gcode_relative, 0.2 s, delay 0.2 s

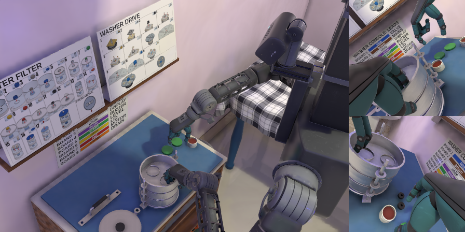R 491 -187 150, 0 1 -100, 77 64 1, 36, tips 15 12 125, 15 82 126, 6 43 74, -10 40 66. L 420 15 142, 21 -11 -97, -85 46 -23, 27, tips 15 -25 124, 21 -68 125, 5 -66 125, -13 -64 122. Base. Camera 156 933 1390, 23 -69 -68, -93 -37 7

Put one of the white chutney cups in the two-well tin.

T1 G91 G1 X6.4 Y8.7 Z-25.8 A0.0 B0.0 C0.5 S35.9
T2 G91 G1 X0.0 Y0.2 Z13.0 A0.0 B0.0 C0.0 S26.2
